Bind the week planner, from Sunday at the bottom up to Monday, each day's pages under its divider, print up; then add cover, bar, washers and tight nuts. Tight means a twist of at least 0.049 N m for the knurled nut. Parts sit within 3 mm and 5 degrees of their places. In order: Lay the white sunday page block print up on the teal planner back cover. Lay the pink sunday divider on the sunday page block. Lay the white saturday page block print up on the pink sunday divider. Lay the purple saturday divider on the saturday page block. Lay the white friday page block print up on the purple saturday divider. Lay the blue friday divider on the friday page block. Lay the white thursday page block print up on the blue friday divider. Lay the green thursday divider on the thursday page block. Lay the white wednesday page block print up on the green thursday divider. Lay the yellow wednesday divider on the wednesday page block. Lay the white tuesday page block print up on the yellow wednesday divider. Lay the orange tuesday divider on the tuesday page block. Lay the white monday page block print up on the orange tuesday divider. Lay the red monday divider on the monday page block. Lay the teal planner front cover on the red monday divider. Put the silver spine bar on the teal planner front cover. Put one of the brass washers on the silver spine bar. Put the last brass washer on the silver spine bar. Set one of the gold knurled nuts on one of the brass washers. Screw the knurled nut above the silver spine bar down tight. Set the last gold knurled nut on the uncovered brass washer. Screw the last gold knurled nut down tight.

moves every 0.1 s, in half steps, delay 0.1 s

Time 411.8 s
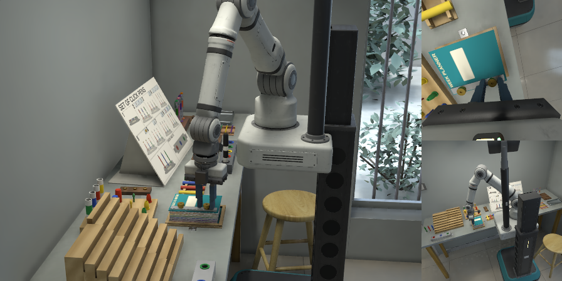C519 R499676615500600500594500467027e520534652

R500500500500456500500
R500500500500418500500
R500498500500398500500
R500498500500394500500
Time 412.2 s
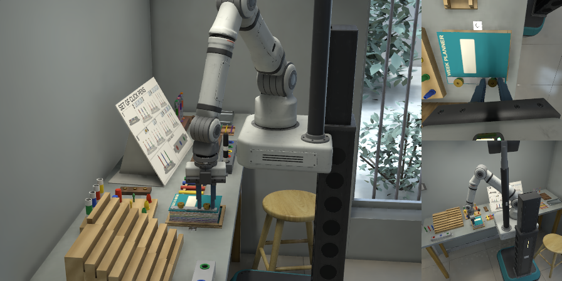C519 R499676615500600500600500507027e520534652

R500500500500394500500
R500500500500396500500
R500500500500396500500
R500500500500396500500
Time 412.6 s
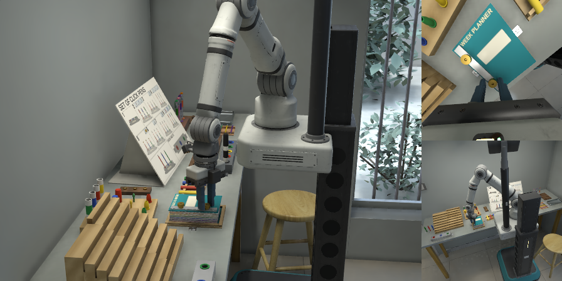C519 R498676615500600500566500575027e520534652

R500500502500394500500
R500500500500394500500
R500500500500396500500
R500500500500396500500
